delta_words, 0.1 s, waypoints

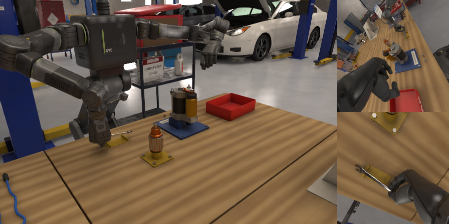R -274 466 865, -40 63 66, 34 78 -53, 0, tips 16 39 124, 23 54 125, 6 53 124, -10 41 57, -22 41 51. L 180 280 1185, 0 100 0, 53 0 85, 14, tips 17 -27 107, 17 -67 108, 7 -43 74, -10 -40 66, -22 -39 59. Base. Camera 1312, -1 39 92, 100 2 0

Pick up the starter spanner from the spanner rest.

R up 13 away 8 tipaway 18 cw 8 tipleft 9t501515495i498491496m499494497r499501499l500500500 L right 0 open 1t500500500i500500500m500500500r500500500l500500499 B501500500
